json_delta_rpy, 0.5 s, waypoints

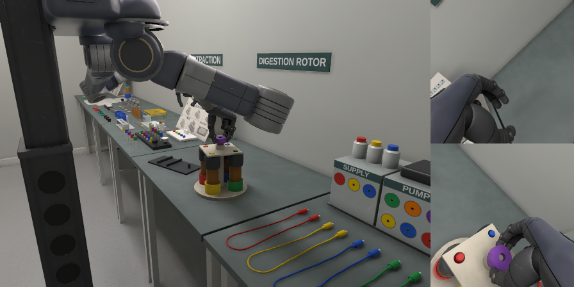R 398 -7 969, -1 0 -100, 98 17 -1, 32, tips 15 23 124, 24 71 125, 6 70 124, -10 42 57, -22 41 51. L 454 378 1033, 0 0 -100, -99 16 0, 36, tips 15 -21 124, 24 -72 126, 6 -73 125, -10 -40 66, -21 -39 60. Base. Camera -102 -842 1245, 48 83 -29, 87 -50 -1

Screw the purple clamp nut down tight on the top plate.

{"right": {"position": {"x": 0.6, "y": 0.5, "z": 2.7}, "rotation": {"roll": -0.2, "pitch": -0.7, "yaw": -26.4}, "grip": 0.38, "thumb": {"thumb_x": -0.2, "thumb_y": -2.8, "thumb_z": 0.3}, "index": {"index_x": -0.1, "index_y": 2.6, "index_z": 0.0}, "middle": {"middle_x": 0.2, "middle_y": 2.9, "middle_z": 0.3}, "ring": {"ring_x": -0.3, "ring_y": 0.2, "ring_z": -0.3}, "little": {"little_x": 0.4, "little_y": 0.0, "little_z": -0.1}}, "left": {"position": {"x": 0.4, "y": 0.5, "z": -0.3}, "thumb": {"thumb_x": 0.1, "thumb_y": 0.2, "thumb_z": 0.0}, "index": {"index_x": 0.0, "index_y": 0.1, "index_z": 0.0}, "ring": {"ring_x": -0.1, "ring_y": -0.4, "ring_z": -0.6}, "little": {"little_x": 0.2, "little_y": 0.1, "little_z": 0.0}}, "base": {"forward": -0.2, "left": 0.1, "turn_left": 0.0}}
